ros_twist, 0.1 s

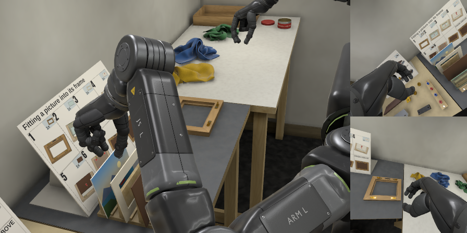R 411 -464 274, 3 32 -95, 96 -26 -6, 20, tips 15 30 124, 24 65 125, 6 64 125, -10 40 66, -22 39 60. L 427 320 335, 0 0 -100, -100 0 0, 20, tips 15 -30 124, 24 -65 125, 6 -64 125, -10 -40 66, -22 -39 60. Base. Camera 40 801 754, 39 -77 -51, -90 -42 -6

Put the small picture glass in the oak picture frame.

right_twist: {linear: {x: 0.028, y: 0.088, z: -0.034}, angular: {x: 0.33, y: 0.14, z: 0.08}}
right_gripper: {position: 0.020}
right_thumb: {thumb_x: 0.000, thumb_y: 0.000, thumb_z: 0.000}
right_index: {index_x: 0.000, index_y: 0.000, index_z: 0.000}
right_middle: {middle_x: 0.000, middle_y: 0.000, middle_z: 0.000}
right_ring: {ring_x: 0.000, ring_y: 0.000, ring_z: 0.000}
right_little: {little_x: 0.000, little_y: 0.000, little_z: 0.000}
left_twist: {linear: {x: 0.000, y: 0.000, z: 0.000}, angular: {x: 0.00, y: 0.00, z: 0.00}}
left_gripper: {position: 0.020}
left_thumb: {thumb_x: 0.000, thumb_y: 0.000, thumb_z: 0.000}
left_index: {index_x: 0.000, index_y: 0.000, index_z: 0.000}
left_middle: {middle_x: 0.000, middle_y: 0.000, middle_z: 0.000}
left_ring: {ring_x: 0.000, ring_y: 0.000, ring_z: 0.000}
left_little: {little_x: 0.000, little_y: 0.000, little_z: 0.000}
cmd_vel: {linear: {x: 0.000, y: 0.000}, angular: {z: 0.00}}
